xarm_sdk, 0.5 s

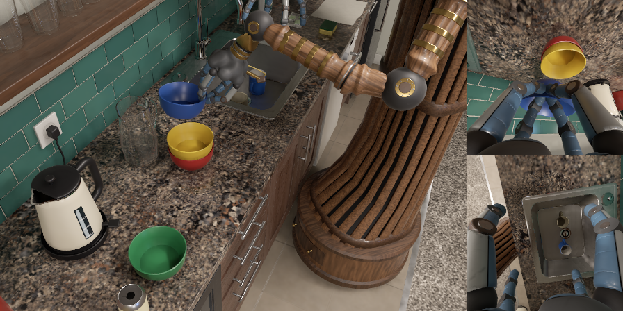R 419 -248 295, 20 15 -97, -13 -98 -17, 195, tips 0 -110 179, 109 0 179, 0 109 179, -109 0 179. L 758 22 214, 51 -18 -84, -34 85 -39, 4, tips 0 14 177, 13 3 177, -1 -11 179, -12 -1 179. Camera 1047 1095 1012, -24 -68 -69, -94 33 1
right.set_servo_cartesian([419.2, -248.5, 295.0, -169.8, -9.9, -9.5])
right.set_gripper_position(850)
right.move_thumb(0.0, -109.6, 178.9)
right.move_index(109.4, 0.0, 179.0)
right.move_middle(0.0, 109.4, 179.0)
right.move_ring(-109.4, 0.0, 179.0)
left.set_servo_cartesian([757.8, 21.5, 213.9, -155.1, 22.2, -148.2])
left.set_gripper_position(19)
left.move_thumb(0.0, 13.5, 176.6)
left.move_index(13.2, 2.7, 177.0)
left.move_middle(-0.6, -10.5, 178.8)
left.move_ring(-11.6, -0.8, 178.7)

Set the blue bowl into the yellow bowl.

right.set_servo_cartesian([419.2, -248.0, 295.0, -169.9, -9.9, -9.5])
left.set_servo_cartesian([755.9, 75.0, 169.7, -156.3, 22.1, -144.4])
left.set_gripper_position(0)
left.move_thumb(0.0, 6.9, 172.8)
left.move_index(1.2, -5.4, 170.0)
left.move_middle(0.3, 7.3, 167.1)
left.move_ring(8.3, 3.3, 165.7)
